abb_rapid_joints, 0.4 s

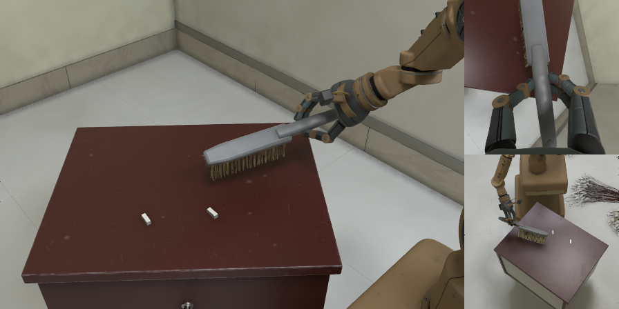R joints 41 37 103 -93 -50 105, 457 -145 104, 68 28 -68, 74 -30 61, 16, tips 0 -15 121, 10 15 123, -10 15 123. Torso joints 95. Camera 0 439 609, 59 -52 -62, -67 -75 -1
MoveAbsJ [40.7,36.9,102.8,-92.9,-49.8,104.8], vmax, fine, tool0;
g_MoveTo 16.0;
Set_thumb [0.0,-15.4,121.3];
Set_index [9.7,15.0,123.0];
Set_middle [-9.7,14.8,122.9];
Set_torso [94.8];

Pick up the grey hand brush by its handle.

MoveAbsJ [36.8,40.9,88.5,-109.0,-55.1,134.2], vmax, fine, tool0;
g_MoveTo 0.9;
Set_thumb [0.0,6.6,110.3];
Set_index [9.7,-2.9,114.9];
Set_middle [-9.7,-5.2,113.9];
